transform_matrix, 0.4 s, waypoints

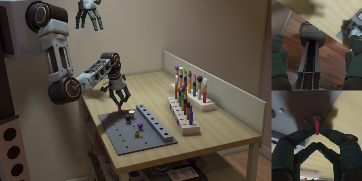R 362 -295 58, 24 -3 -97, 10 100 0, 0, tips 19 -7 130, 19 9 130, -19 4 130, -19 -5 130. L 406 -70 390, 0 0 -100, 0 -100 0, 112, tips 19 66 131, 19 -66 131, -19 -66 131, -19 66 131. Base. Camera -635 -1209 610, 72 60 -35, 62 -78 -5
right matrix: -0.967 0.095 0.238 0.362 0.092 0.995 -0.025 -0.295 -0.240 -0.002 -0.971 0.058; gripper: 0.000; thumb: 0.019 -0.007 0.130; index: 0.019 0.009 0.130; middle: -0.019 0.004 0.130; ring: -0.019 -0.005 0.130
left matrix: 1.000 0.001 -0.002 0.406 0.001 -1.000 0.002 -0.070 -0.002 -0.002 -1.000 0.390; gripper: 0.112; thumb: 0.019 0.066 0.131; index: 0.019 -0.066 0.131; middle: -0.019 -0.066 0.131; ring: -0.019 0.066 0.131
base: 0.000 0.000 0.000

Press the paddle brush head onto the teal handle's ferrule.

right matrix: -0.969 0.065 0.239 0.369 0.062 0.998 -0.017 -0.304 -0.239 -0.002 -0.971 0.099; thumb: 0.019 0.023 0.108; index: 0.019 -0.035 0.091; middle: -0.019 -0.036 0.089; ring: -0.019 0.036 0.090
